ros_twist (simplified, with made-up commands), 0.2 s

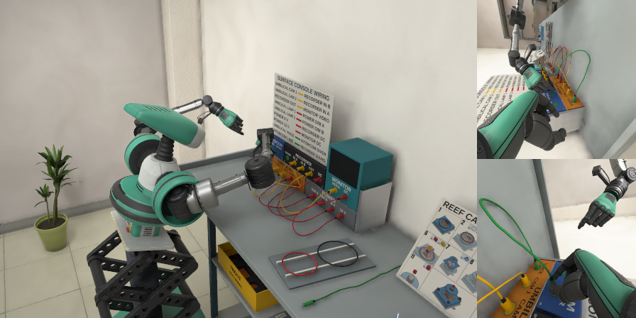R 653 105 132, 67 8 -74, -13 99 -1, 0, tips 13 36 125, 16 59 126, 7 44 66, -10 42 59, -21 41 53. L 596 311 173, 73 -8 -68, 11 99 0, 13, tips 15 -27 124, 15 -67 125, 6 -43 74, -10 -41 66, -21 -39 59. Base. Camera -301 -1409 948, 41 80 -43, 89 -46 0

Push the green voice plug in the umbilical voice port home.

right_twist: {linear: {x: 0.013, y: 0.003, z: -0.001}, angular: {x: 0.02, y: 0.03, z: 0.17}}
right_gripper: {position: 0.000}
right_thumb: {thumb_x: 0.000, thumb_y: 0.000, thumb_z: 0.000}
right_index: {index_x: 0.000, index_y: 0.000, index_z: 0.000}
right_middle: {middle_x: 0.000, middle_y: 0.000, middle_z: 0.000}
right_ring: {ring_x: 0.000, ring_y: 0.000, ring_z: 0.000}
right_little: {little_x: 0.000, little_y: 0.000, little_z: 0.000}
left_twist: {linear: {x: 0.000, y: 0.000, z: 0.000}, angular: {x: 0.00, y: 0.00, z: 0.00}}
left_gripper: {position: 0.013}
left_thumb: {thumb_x: 0.000, thumb_y: 0.000, thumb_z: 0.000}
left_index: {index_x: 0.000, index_y: 0.000, index_z: 0.000}
left_middle: {middle_x: 0.000, middle_y: 0.000, middle_z: 0.000}
left_ring: {ring_x: 0.000, ring_y: 0.000, ring_z: 0.000}
left_little: {little_x: 0.000, little_y: 0.000, little_z: 0.000}
cmd_vel: {linear: {x: 0.000, y: 0.000}, angular: {z: 0.00}}
